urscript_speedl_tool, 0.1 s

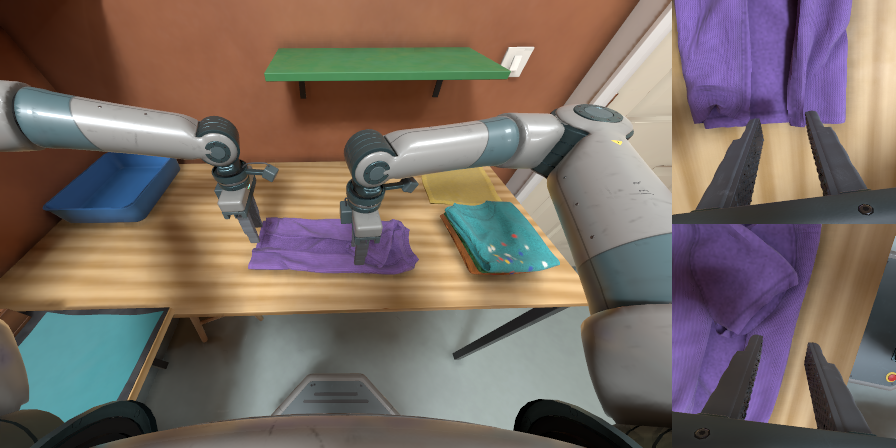R 54 458 310, 0 100 0, 8 0 -100, 42. L -216 470 383, 0 100 0, 8 0 -100, 42. Base. Head 0 49. Camera 551, 0 75 66, 100 0 0

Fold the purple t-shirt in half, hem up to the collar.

speedl(in_tool([-0.042, -0.103, -0.006, -0.01, 0.00, -0.43]), a=5) # right
rq_move(171) # right
speedl(in_tool([-0.006, 0.027, -0.004, 0.00, 0.01, -0.43]), a=5) # left
rq_move(170) # left
set_base([0.000, 0.000, 0.00])
set_head([0.00, 0.00])
